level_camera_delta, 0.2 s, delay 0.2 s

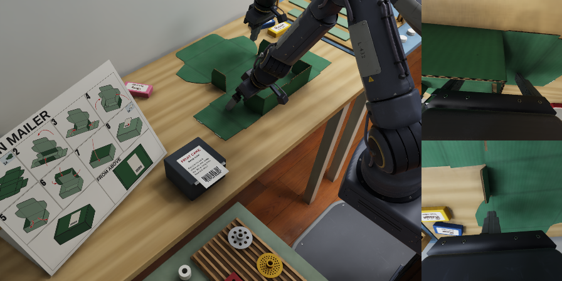R 152 740 1164, -15 98 16, -72 0 -69, 0. L 98 790 893, -34 87 36, -73 0 -69, 110. Base. Camera 808, 0 74 67, 100 0 0

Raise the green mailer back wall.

R505541494496500498501 L501515498500501500501 B500500500
